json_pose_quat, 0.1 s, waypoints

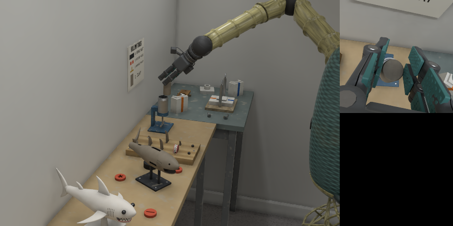R 858 -227 251, 70 -2 -71, -1 -100 1, 33. Camera 117 1463 808, 36 -86 -37, -92 -40 3
{"arm": {"position": [0.858, -0.227, 0.251], "rotation": [0.008, 0.926, -0.003, 0.378], "gripper": 0.033}}

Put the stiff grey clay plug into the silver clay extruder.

{"arm": {"position": [0.877, -0.229, 0.237], "rotation": [0.004, 0.924, 0.004, 0.381], "gripper": 0.029}}
